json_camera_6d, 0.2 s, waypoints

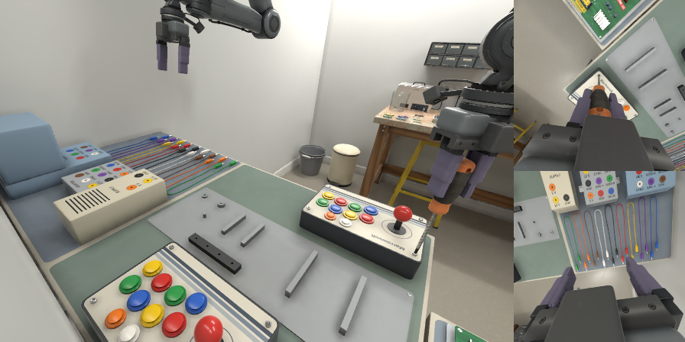R -265 -324 732, -14 93 35, -80 -31 51, 94. L 314 27 380, -5 89 44, -100 -3 -4, 32. Base. Camera 400, 4 -88 -48
{"right": {"position": [-0.265, -0.324, 0.732], "rotation": [-0.586, 0.207, -0.783, -0.798, -0.314, 0.514], "gripper": 0.094}, "left": {"position": [0.314, 0.027, 0.380], "rotation": [0.023, 0.446, -0.895, -0.999, -0.032, -0.042], "gripper": 0.032}, "base": [0.000, 0.000, 0.000]}

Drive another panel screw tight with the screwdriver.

{"right": {"position": [-0.265, -0.324, 0.733], "rotation": [-0.586, 0.207, -0.783, -0.798, -0.314, 0.514], "gripper": 0.094}, "left": {"position": [0.313, 0.029, 0.382], "rotation": [-0.368, 0.398, -0.840, -0.928, -0.217, 0.304], "gripper": 0.023}, "base": [0.000, 0.000, 0.000]}
